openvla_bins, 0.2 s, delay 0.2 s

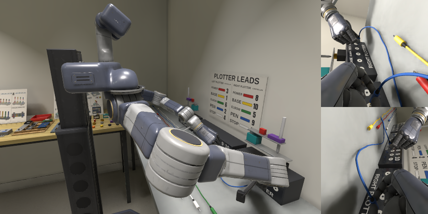R 362 285 608, 59 69 42, -32 -29 90, 1, tips 18 34 106, 19 57 108, 6 45 62, -10 44 55, -22 42 50. L 285 221 836, 62 70 35, -27 -23 94, 1, tips 18 -34 106, 18 -57 108, 7 -45 63, -11 -43 55, -22 -42 51. Base. Camera 486, -1 -96 -27

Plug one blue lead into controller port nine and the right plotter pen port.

130 128 128 127 127 128 1 128 128 128 128 128 128 128 128 128 128 128 128 128 128 128 131 129 129 125 128 139 0 128 128 128 128 128 128 128 128 128 128 128 128 128 128 128 128 128 128
